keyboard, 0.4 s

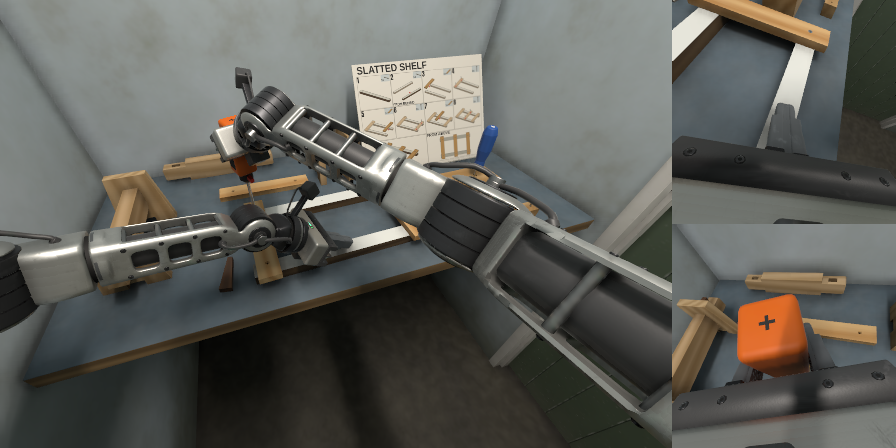R -200 269 519, -52 56 64, 77 -1 64, 42. L 19 420 406, 73 56 39, 48 0 -88, 0. Base. Camera 457, 0 67 74, 100 0 0

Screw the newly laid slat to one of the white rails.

R> a1 r20 w1 x40 L> r1 s1
